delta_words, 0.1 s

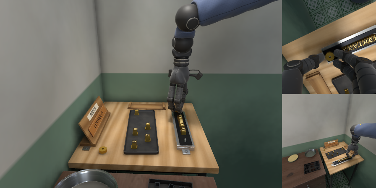R 154 356 767, 0 100 0, -52 0 -85, 22, tips 0 -23 176, 15 22 178, -15 22 178. Base. Camera 406, -1 36 93, 100 1 0

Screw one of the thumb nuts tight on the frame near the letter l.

R left 1 down 1 ccw 26 open 1t500501500i500500500m500500500 B500500500
